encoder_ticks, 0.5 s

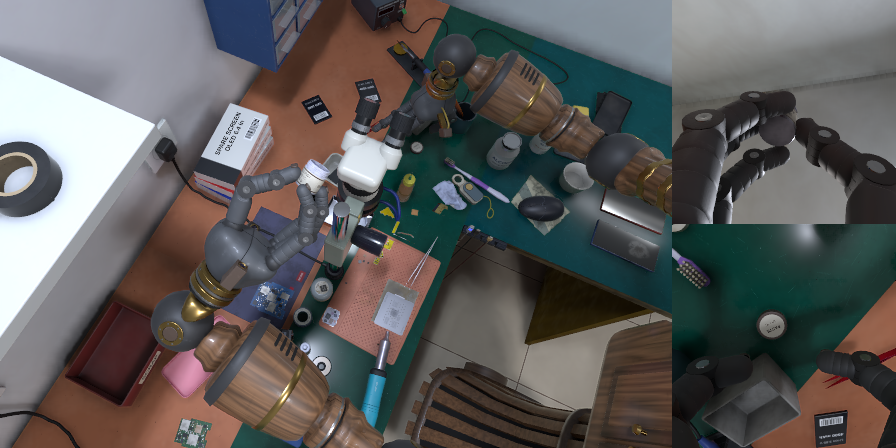R joints 17 40 81 44 -98 -44, 526 -505 74, 4 8 -100, 78 62 8, 43, tips 0 -31 129, 23 101 130, 0 30 131, -23 101 130. L joints 49 -14 55 114 -95 166, 607 -90 488, -34 -79 52, 88 -7 48, 21, tips 0 16 145, 23 -2 142, 0 -23 148, -23 -1 142. Torso joints 761. Camera 490 107 954, 12 -34 -93, -91 -42 4
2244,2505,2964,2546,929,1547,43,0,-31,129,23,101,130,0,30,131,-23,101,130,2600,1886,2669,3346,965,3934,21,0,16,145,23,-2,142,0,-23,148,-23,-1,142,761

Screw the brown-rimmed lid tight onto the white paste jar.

2232,2479,2945,2483,962,1514,43,0,-31,129,23,102,129,0,30,131,-23,102,130,2600,1886,2668,3346,965,3933,6,0,-2,138,23,-1,142,0,6,136,-23,0,142,761
